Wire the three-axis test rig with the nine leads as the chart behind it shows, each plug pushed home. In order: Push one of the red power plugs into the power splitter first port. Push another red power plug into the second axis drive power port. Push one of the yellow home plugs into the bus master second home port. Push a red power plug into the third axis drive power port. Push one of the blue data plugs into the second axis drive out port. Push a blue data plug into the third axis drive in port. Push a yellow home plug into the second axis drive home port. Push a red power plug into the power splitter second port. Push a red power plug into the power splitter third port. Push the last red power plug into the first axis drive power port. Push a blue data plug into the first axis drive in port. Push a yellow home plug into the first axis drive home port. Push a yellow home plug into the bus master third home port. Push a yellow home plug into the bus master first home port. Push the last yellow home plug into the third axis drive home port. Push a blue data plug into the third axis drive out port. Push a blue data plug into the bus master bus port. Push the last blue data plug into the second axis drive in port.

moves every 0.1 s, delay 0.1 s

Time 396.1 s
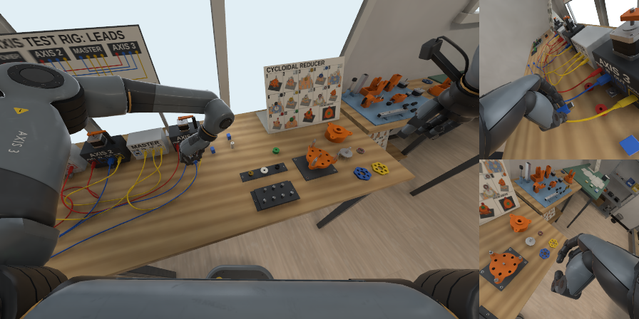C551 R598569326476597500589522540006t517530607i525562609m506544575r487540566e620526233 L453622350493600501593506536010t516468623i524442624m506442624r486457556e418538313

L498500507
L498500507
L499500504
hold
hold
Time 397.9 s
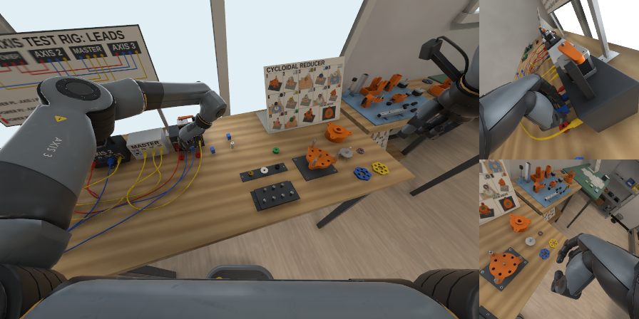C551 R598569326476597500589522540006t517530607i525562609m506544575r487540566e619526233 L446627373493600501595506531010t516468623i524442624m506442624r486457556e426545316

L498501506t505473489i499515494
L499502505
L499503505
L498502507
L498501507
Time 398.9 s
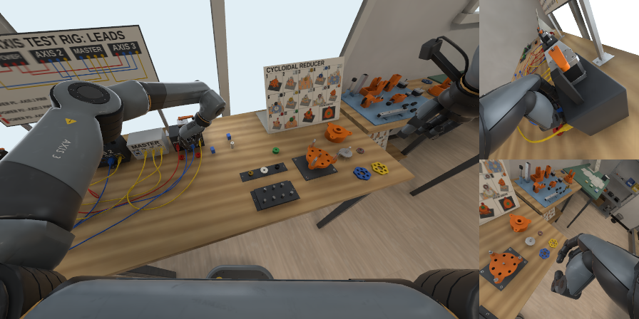C551 R598569326476597500589522540006t517530607i525562609m506544575r487540566e619526233 L445627376493600501595506531010t516468623i524442624m506442624r486457556e428546317

L499499504503500501500t506465484i498519491m500517491
L498499506503500501500t506464483i498520491
L498500507503500501500m500517491
L498500508504500501500t507464483
L497501510
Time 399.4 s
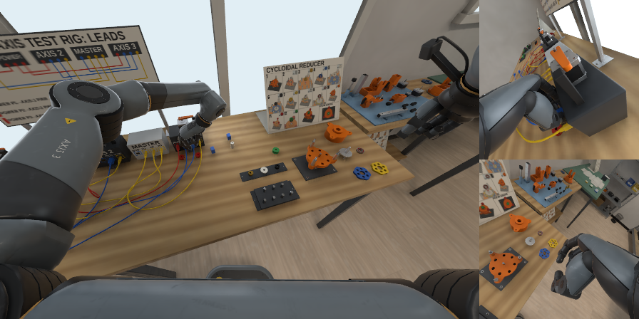C551 R598569327476597500589522540006t517530607i525562609m506544575r487540566e619526234 L445627377492600505595506531010t516468623i524442624m506442624r486457556e428546317

L496501512503500500500
L496501513t506463482i498518492
L495501514
L495502514
L496502513
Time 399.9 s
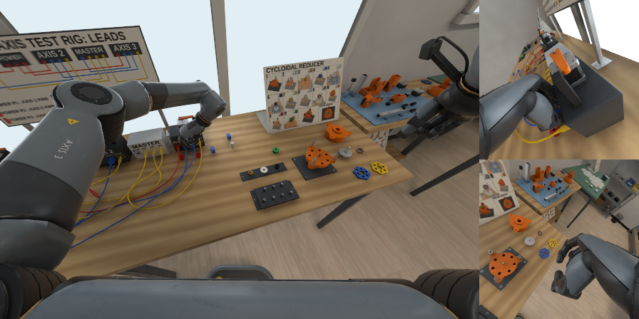C551 R598569327475597500589522540006t517530607i525562609m506544575r487540566e619526234 L444627379492599506595506532009t512468623i525442624m506442624r486457556e429547318

hold
hold
hold
L497502508
L498502505
L499502504
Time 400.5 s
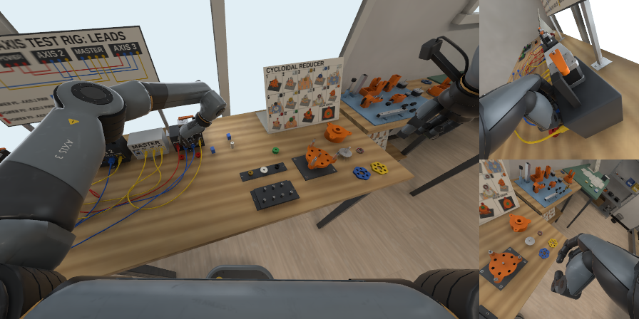C551 R598569327475597500589522540006t517530607i525562609m506544575r487540566e619526234 L444627379491599507595506532009t513468623i525442624m506442624r486457556e429546318

hold
L498502506
L498502508
L497502510
L497502511
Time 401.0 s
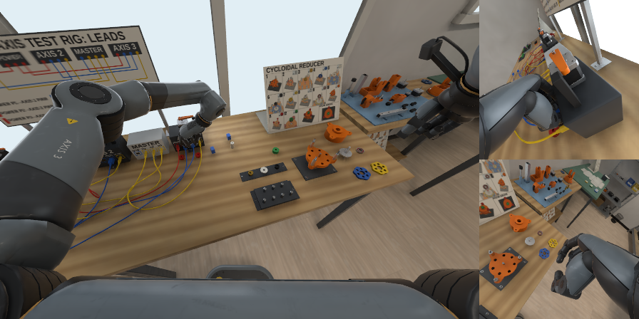C551 R598569327475597500589522540006t517530607i525562609m506544575r487540566e619526234 L444627379491599507595506532009t513468623i525442624m506442624r486457556e429546318

L497502512
L496502513
L497502513
L498502513
L498503513
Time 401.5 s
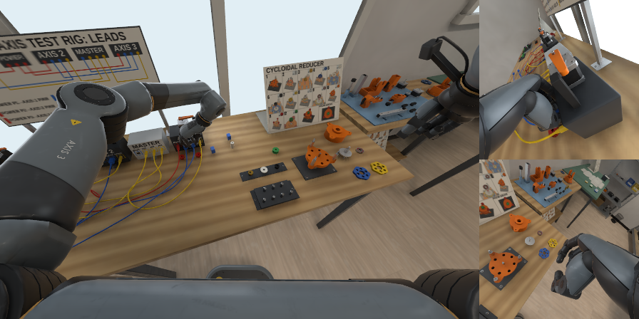C551 R598569327476597501589522540006t517530607i525562609m506544575r487540566e619526235 L444627380491599507594506533009t513467623i525442624m506441624r486457556e430547319

L497504513
L495504512
L494504512
L494503512
L494502512
L494500512
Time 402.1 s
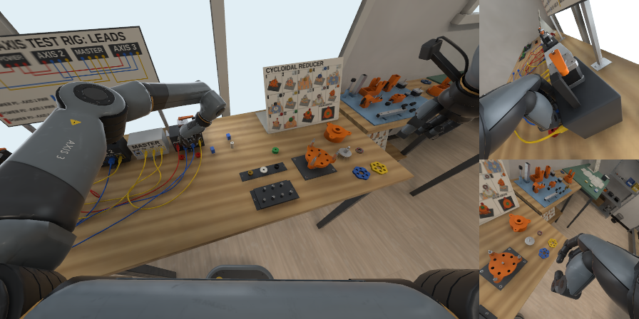C551 R597569327475597500589522540006t517530607i525562609m506544575r487540566e619526235 L444627380491599507594506533009t513468623i525442624m506442624r486457556e429547319

L495499512
L497499513
L498500513
L498501513
L498502513
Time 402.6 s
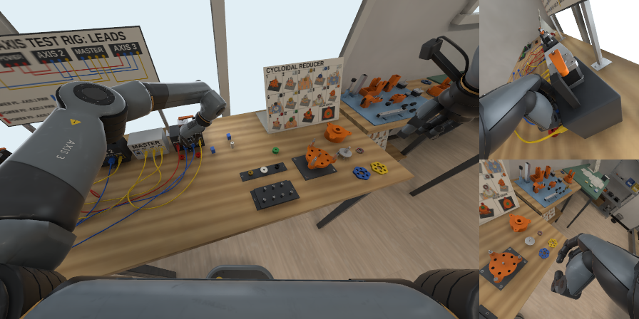C551 R598569327476597501589522540006t517530607i525562609m506544575r487540566e619526235 L445627380491599507594506533009t513467623i525442624m506441624r486457556e430547319

L497502513
L496502512
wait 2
L497501508t506472488i499514494m500514493
L498501504t502490497i500505498m500505498
L498500502t500501500i500499500m500499500
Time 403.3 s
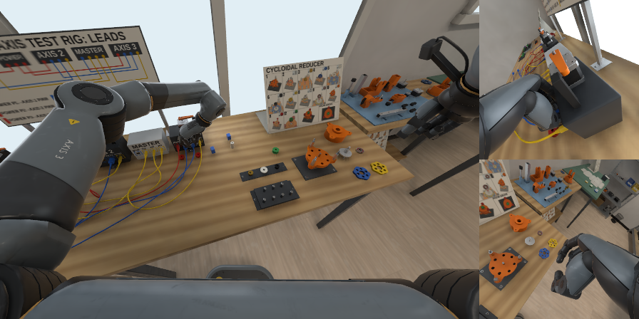C551 R598569327476597500589522540006t517530607i525562609m506544575r487540566e619526234 L444627379491599508594506533010t513468623i525441624m506441624r486457556e428546318

L499500501t500501500i500499500
L499500501t500501500i500498500m500498500
R499500501 L498500501t500502500i500498500m500497500
Lt500503500i500496500m500496500
Lm500495500
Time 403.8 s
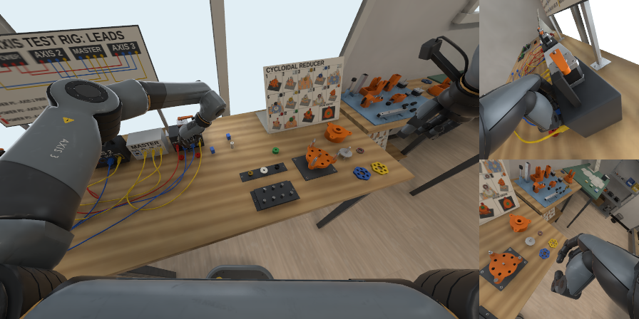C551 R597569327476597500589522540006t517530607i525562609m506544575r487540566e619526234 L444627378492599508595505532015t513471623i525439625m506439624r486457556e428545317

L498498501i500496500
L498489500i500496500m500495501
L500479496t499502500m500496501
L506472483500502499500t500501500m500499501
L510469468499505498500m500501500r500501501
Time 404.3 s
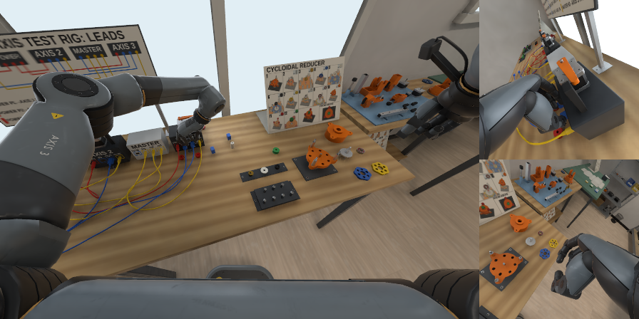C551 R598569326476597500589522540006t517530607i525562609m506544575r487540566e620526233 L446620375492599508595505530022t513473623i525435624m506434624r486457556e424540315

L504471455499508497500t502499500i500501500r500501505
R500499498 L493473448499511496500t503498500r500503506
L475469453499514494500r500502507
L461464462498517493500t502499500r500501505
L453462469498517493500r500500504
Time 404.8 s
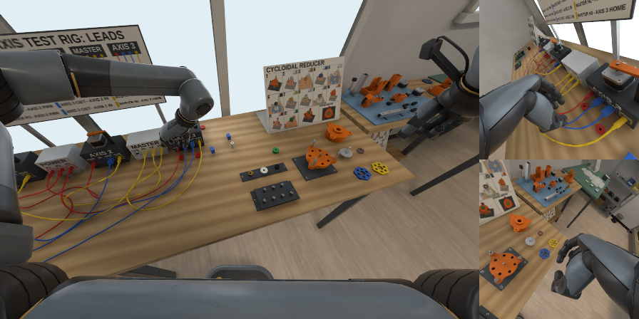C551 R597569326475597500589523540006t517530607i525562609m506544575r487540566e619526233 L438603352503600509600497508020t515472623i525435624m506435624r487460564e399524298

R500500500 L452461471498517493500r500500503
L452461472499517494500
L452461473499518494500
L453461473499517493500t501499500
L454463474499517493500
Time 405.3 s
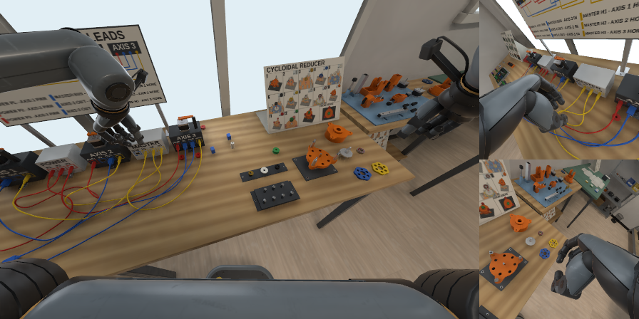C551 R598569326475597500589523540006t517530607i525562609m506544575r487540566e620526233 L413582337517598505596484476020t516471623i525435624m506435624r487460567e376523258

L460468478499514495500
L469475483499511496500
L480483489499508497500
L488490494499505498500
L494496497
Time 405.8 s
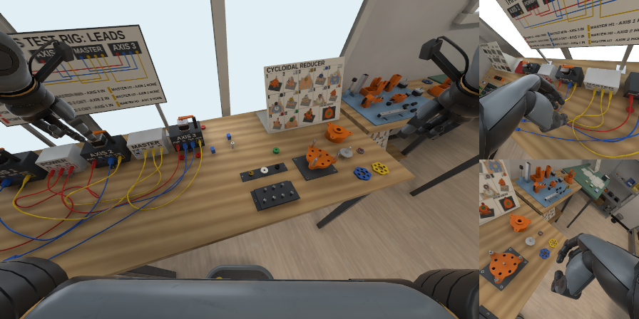C551 R598569326476597500589522540006t517530607i525562609m506544575r487540566e620526233 L398570329525597500588477458019t517471623i525435624m506435624r487460567e373529237

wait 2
L500500500
Ri500501500
Rt500497504i500505506m500500504
Rt499486513i501518515m500504522
Rt499470516i503534516m500527543
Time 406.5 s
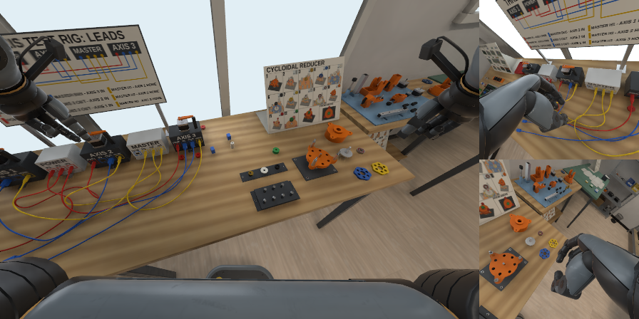C551 R598569326476597500589522540013t517527612i526568616m506543581r487540566e620526233 L398570328525597499588477458019t517471623i525435624m506435624r487460567e373529236

Rt500464511i503535508m500552544
Rt501471503i502526499m500557528
Rt501484498m500538507
Rt500493498m500519500
hold
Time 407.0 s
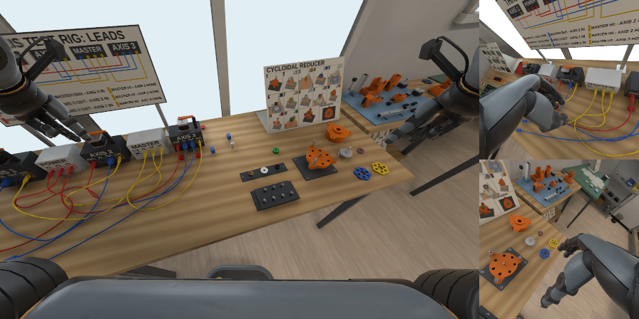C551 R598569326476597500589522540096t517489622i529605623m506603624r487540566e620526233 L398570328525597499588477458019t517471623i525435624m506435624r487460567e373529236

hold
R492505504500499499500t500507501i500496501m500498500
R482511508501498498500t500513502i499488502m500491500
R471519514501497497500t500517501i498484501m500488500
R464524518501497496500t500514500i499487500m500488500
